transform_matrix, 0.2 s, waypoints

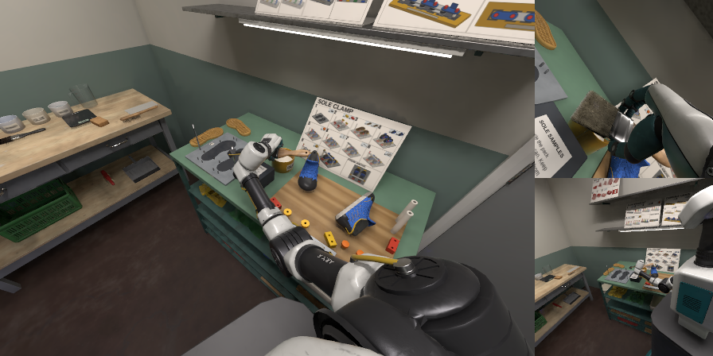R 625 -400 156, 17 -51 -85, 67 -57 48, 45, tips 16 15 125, 24 75 125, 6 76 125, -10 43 56, -22 42 51. Base. Head -30 45. Camera 66 -44 670, 61 -35 -71, -50 -87 0
matrix: 0.726 0.667 0.169 0.625 0.645 -0.574 -0.505 -0.400 -0.240 0.476 -0.846 0.156; gripper: 0.045; thumb: 0.016 0.015 0.125; index: 0.024 0.075 0.125; middle: 0.006 0.076 0.125; ring: -0.010 0.043 0.056; little: -0.022 0.042 0.051
base: 0.000 0.000 0.000
head: -0.524 0.785

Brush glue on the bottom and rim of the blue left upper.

matrix: 0.476 0.852 0.219 0.640 0.767 -0.281 -0.577 -0.424 -0.430 0.442 -0.787 0.163; gripper: 0.030; thumb: 0.017 0.046 0.117; index: 0.022 0.059 0.122; middle: 0.006 0.062 0.121; little: -0.021 0.042 0.051
head: -0.522 0.784
